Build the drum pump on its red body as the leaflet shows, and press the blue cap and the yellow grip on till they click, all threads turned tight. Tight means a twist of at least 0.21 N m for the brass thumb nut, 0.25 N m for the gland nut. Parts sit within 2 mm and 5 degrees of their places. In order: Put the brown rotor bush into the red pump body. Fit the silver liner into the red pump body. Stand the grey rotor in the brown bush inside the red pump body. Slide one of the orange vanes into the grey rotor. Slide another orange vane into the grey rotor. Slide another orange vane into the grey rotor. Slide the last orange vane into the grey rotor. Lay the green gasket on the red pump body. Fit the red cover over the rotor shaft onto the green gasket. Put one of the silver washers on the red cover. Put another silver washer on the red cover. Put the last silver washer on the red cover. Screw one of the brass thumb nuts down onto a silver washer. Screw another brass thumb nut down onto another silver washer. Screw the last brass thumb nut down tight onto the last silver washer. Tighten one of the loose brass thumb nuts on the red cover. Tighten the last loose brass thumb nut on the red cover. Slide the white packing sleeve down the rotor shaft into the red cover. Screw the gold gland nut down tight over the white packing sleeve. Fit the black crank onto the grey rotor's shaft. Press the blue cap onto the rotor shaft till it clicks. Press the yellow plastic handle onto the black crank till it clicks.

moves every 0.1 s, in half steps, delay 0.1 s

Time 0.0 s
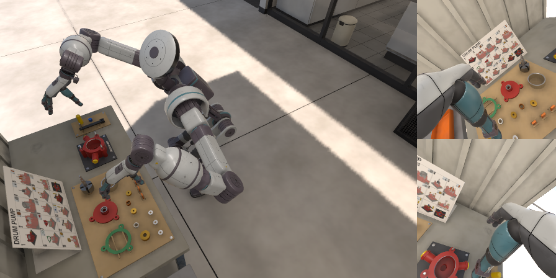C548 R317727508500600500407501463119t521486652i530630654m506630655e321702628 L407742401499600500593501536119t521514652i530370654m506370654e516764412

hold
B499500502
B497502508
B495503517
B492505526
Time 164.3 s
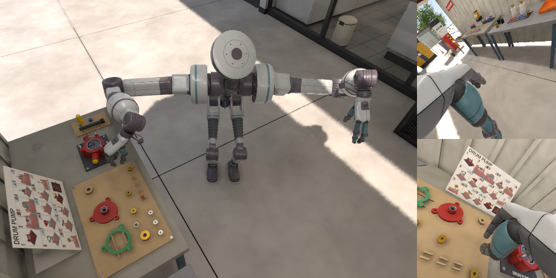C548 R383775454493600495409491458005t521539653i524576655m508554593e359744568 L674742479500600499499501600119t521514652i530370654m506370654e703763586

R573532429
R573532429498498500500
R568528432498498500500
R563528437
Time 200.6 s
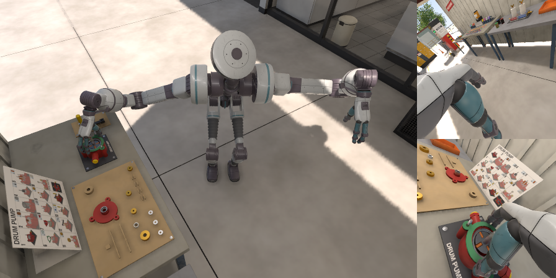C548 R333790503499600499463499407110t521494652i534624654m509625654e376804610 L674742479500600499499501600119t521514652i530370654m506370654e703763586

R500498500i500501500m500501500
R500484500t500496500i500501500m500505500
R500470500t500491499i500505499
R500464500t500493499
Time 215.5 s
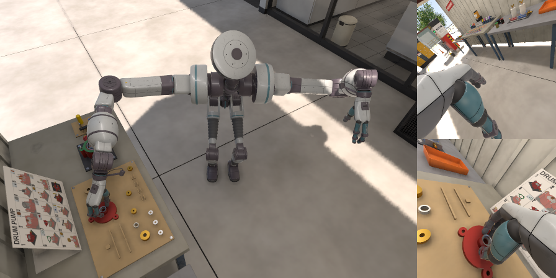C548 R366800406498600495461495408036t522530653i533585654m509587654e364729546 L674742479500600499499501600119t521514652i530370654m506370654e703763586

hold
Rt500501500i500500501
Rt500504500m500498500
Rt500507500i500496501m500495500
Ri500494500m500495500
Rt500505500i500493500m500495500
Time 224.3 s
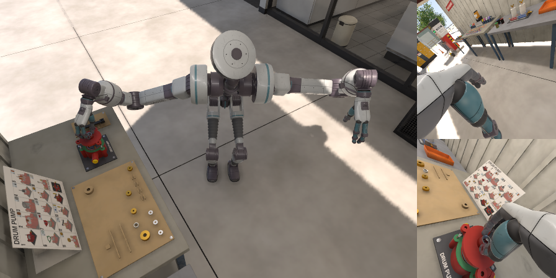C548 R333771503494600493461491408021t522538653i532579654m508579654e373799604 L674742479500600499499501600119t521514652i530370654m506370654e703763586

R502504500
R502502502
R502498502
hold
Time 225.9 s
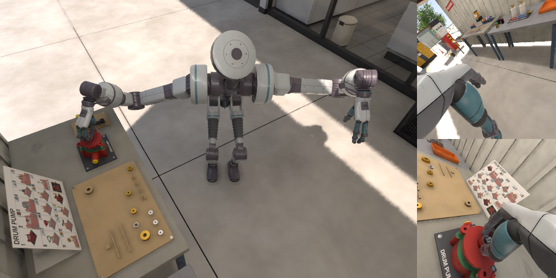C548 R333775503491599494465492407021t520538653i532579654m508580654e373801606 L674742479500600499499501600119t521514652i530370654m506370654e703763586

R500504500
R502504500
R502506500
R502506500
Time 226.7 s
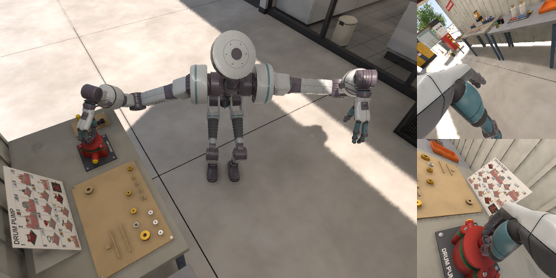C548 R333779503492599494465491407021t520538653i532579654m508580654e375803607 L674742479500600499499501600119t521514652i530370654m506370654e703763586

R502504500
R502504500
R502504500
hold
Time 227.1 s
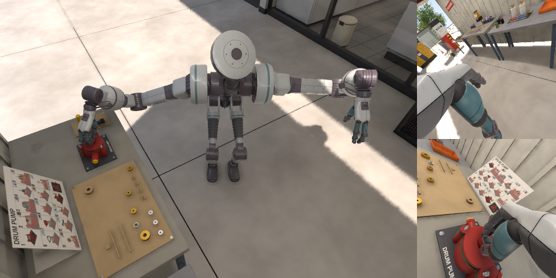C548 R333782503492599494465491407021t520538653i532579654m508580654e376805608 L674742479500600499499501600119t521514652i530370654m506370654e703763586

hold
hold
R502498500t503528491i499486496m500484493
Rt501510498i500495499m500494498
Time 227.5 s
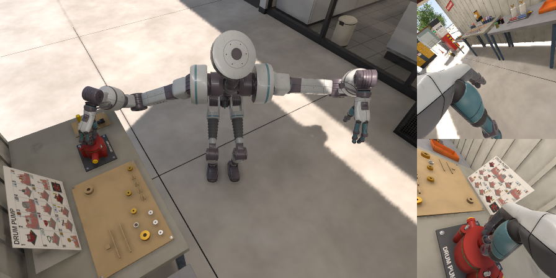C548 R333783503492599494465491407021t520538653i532579654m508580654e376805608 L674742479500600499499501600119t521514652i530370654m506370654e703763586

Rt500499500i500501500m500501500
hold
Ri499501500m500501500
R500496500t500500499i499501500m500501500
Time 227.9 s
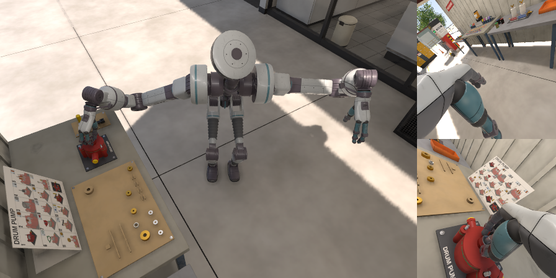C548 R333783503492599494465491407025t520535653i533580655m508582655e376805608 L674742479500600499499501600119t521514652i530370654m506370654e703763586

R500488500t500498500i500503500m500503500
R500474500t500493500i500508500m500507500
R500460500t501490500i501509500m500508500
R500454500t501493500i501506500m501505500
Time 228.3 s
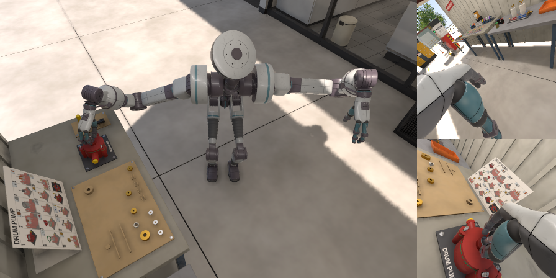C548 R333780503492599494465491407031t520533653i532583655m508585655e375804607 L674742479500600499499501600119t521514652i530370654m506370654e703763586

R500460500t501497500i501502500m501501500
R500472500
R500484502
hold
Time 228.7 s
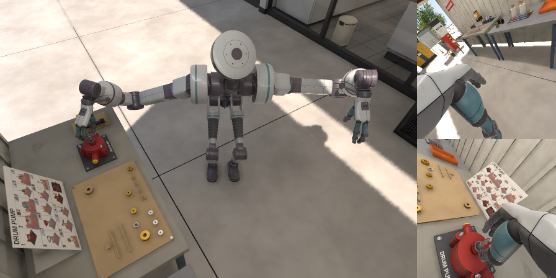C548 R333771503492599494465491407043t521526653i533589655m509589655e372799604 L674742479500600499499501600119t521514652i530370654m506370654e703763586

hold
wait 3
R498502498
hold
hold
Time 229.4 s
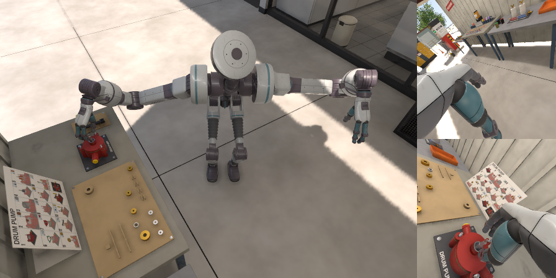C548 R333771503492599494465491407043t521526653i533589655m509589655e372799604 L674742479500600499499501600119t521514652i530370654m506370654e703763586

hold
R500500502t501499501i500502501
Rt500491502i498512502m499489493
Rt500477502i495526502m498470472
Rt500467500i491533499m499469454
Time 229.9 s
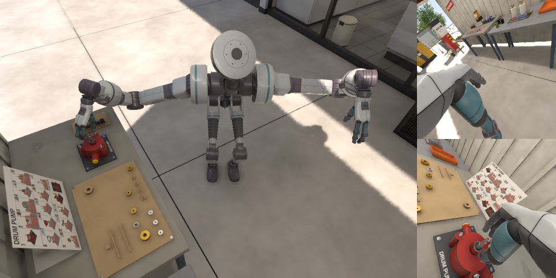C548 R333771503492599494465491407048t521521654i532596656m509583651e372799604 L674742479500600499499501600119t521514652i530370654m506370654e703763586

Rt501469497i491528496m500480453
Ri493515496m501493470
Rm501497487
Rt500497499m500498492
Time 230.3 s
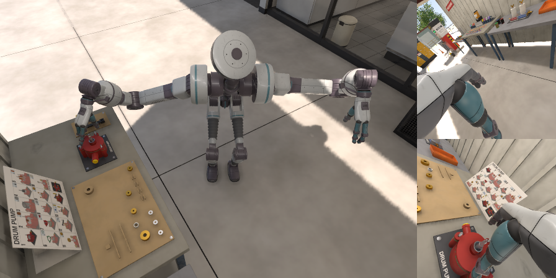C548 R333771503492599494465491407084t522488652i522628653m508555599e372799604 L674742479500600499499501600119t521514652i530370654m506370654e703763586

Rm500500494
R508502491t500503501i500497501
R522506475502502500500t500507502i500494502
R540510456t500510501i500491501
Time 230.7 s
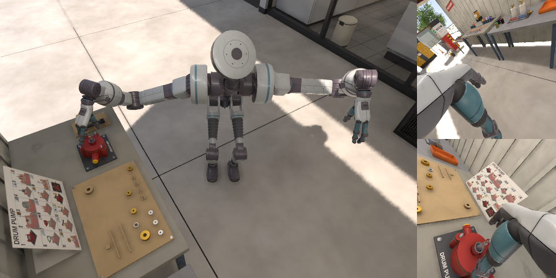C548 R334771501492599494465491407083t522488652i522628653m508555593e372799604 L674742479500600499499501600119t521514652i530370654m506370654e703763586

R557514436500502500500t500511501i500490501
R567516428500502498500t500510500i500490500e486476484
R569516424500502498500t499510500i499490500e483470481
R569518424498502498500t499510500i499489500
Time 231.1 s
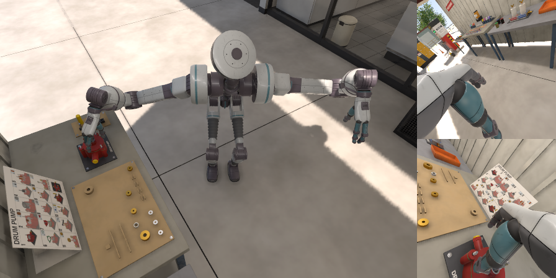C548 R347774488492600496463493407064t522501654i522615655m508555593e370795601 L674742479500600499499501600119t521514652i530370654m506370654e703763586

R569518424498504498500t500510500i500489500
R569516424t500509500i500489500
R569516424500502498500t500509500i500489500
R569518424499502496500t500508500i500489500
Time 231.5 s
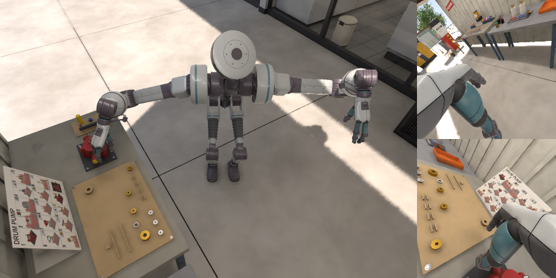C548 R362778471493600496461494408045t521512654i521601655m508555593e365787594 L674742479500600499499501600119t521514652i530370654m506370654e703763586

R569518424499502496500t500509500i501489500
R569516424498502498500t500509500i501489500
R569516424498502498500t500509500i501494500
R569516424498502498500t500510500i500495500
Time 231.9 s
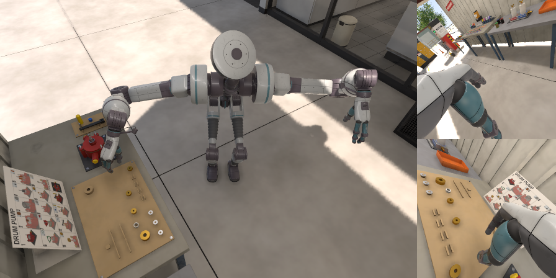C548 R377782454494600497459495409028t521523654i522588655m508555593e361773584 L674742479500600499499501600119t521514652i530370654m506370654e703763586

R569516424498504498500t501503499i501494499
R569516424t501515496i502481495m500500497
R569518424498502498500t500501500i500499500m500500501
R569516424499502496500t500505500i500498500m500500501
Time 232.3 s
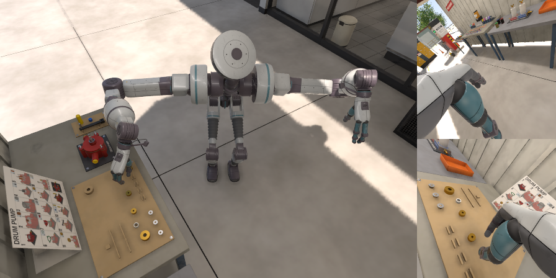C548 R392786438495600497457495410011t522534652i524576652m508555591e358748570 L674742479500600499499501600119t521514652i530370654m506370654e703763586

R570516422499502496500t501514497i501491498m500500498e527392409
R570516422498502498500t500499501i499505501m500500501e536408403
R572518423498502498500m500500501e545420398
R569516424498502498500t499490502
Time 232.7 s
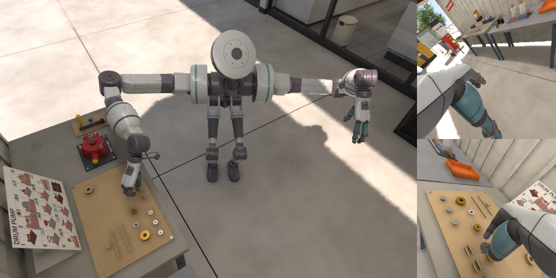C548 R407790421497600498455497411006t522540652i524576653m508554592e364723550 L674742479500600499499501600119t521514652i530370654m506370654e703763586

R564514430498502498500
R554512442498502498500
R539508460498502498500t500499500
R522504477
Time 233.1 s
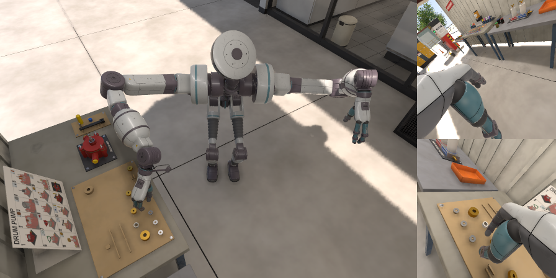C548 R420793407498600498453497412017t521532653i523584655m508555593e375711531 L674742479500600499499501600119t521514652i530370654m506370654e703763586

R508500489
R500500498500500500500
hold
hold
R505512493
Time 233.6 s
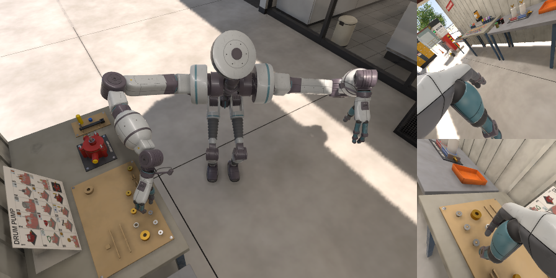C548 R421793405498600498453497412017t521532653i523584655m508555593e377709527 L674742479500600499499501600119t521514652i530370654m506370654e703763586

R510522487
R510532487
R505532493
R502530498
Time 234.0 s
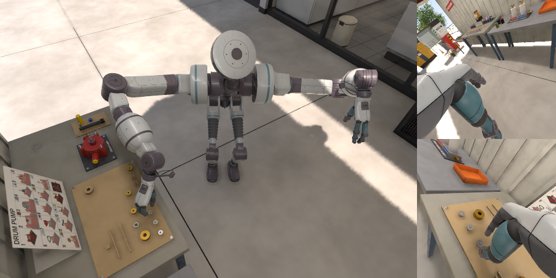C548 R423797403498600498453497412017t521532653i523584655m508555593e379710523 L674742479500600499499501600119t521514652i530370654m506370654e703763586

R500522500
R500512500
hold
hold
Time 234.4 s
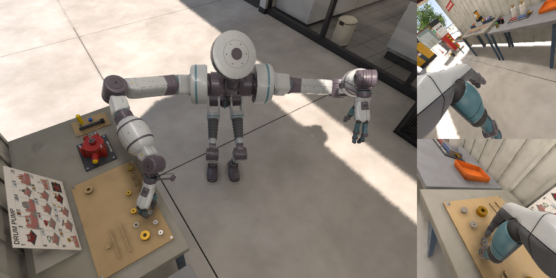C548 R423803403498600498453497412017t521532653i523584655m508555593e379711522 L674742479500600499499501600119t521514652i530370654m506370654e703763586

R500500500
hold
R500504500
R500506500
R500506498
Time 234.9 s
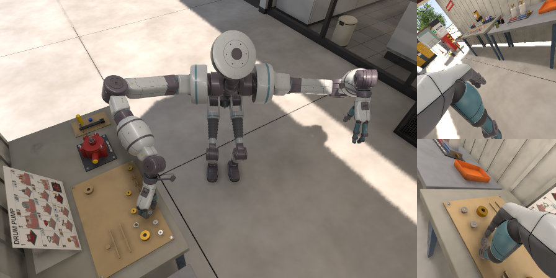C548 R423803403498600498453497412017t521532653i523584655m508555593e379711522 L674742479500600499499501600119t521514652i530370654m506370654e703763586

R500506498
R500500500
hold
hold
hold
